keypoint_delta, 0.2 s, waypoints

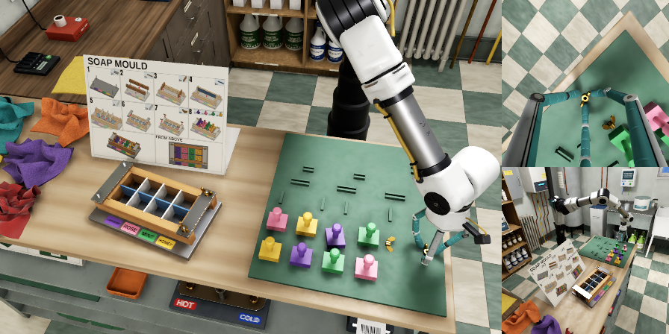R 357 894 471, 0 100 0, -100 0 -2, 24, tips 0 -18 200, 16 9 200, -16 9 200. Base. Camera 914, -5 76 64, 100 6 0

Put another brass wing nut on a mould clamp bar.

R500500500489500500511500501t500508500i493496500m507496500 B500500500
